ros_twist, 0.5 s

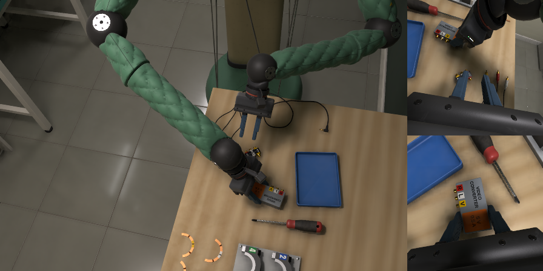R 919 11 19, 18 47 -87, 93 -37 0, 52. L 764 -27 105, 60 -19 -78, -20 -98 8, 28. Camera 1416 -23 1264, -49 -11 -87, -5 99 -9

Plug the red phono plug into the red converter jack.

right_twist: {linear: {x: -0.022, y: -0.008, z: 0.154}, angular: {x: 0.00, y: -0.01, z: 0.68}}
right_gripper: {position: 0.042}
left_twist: {linear: {x: 0.008, y: -0.124, z: -0.052}, angular: {x: 0.14, y: 0.16, z: 0.04}}
left_gripper: {position: 0.028}
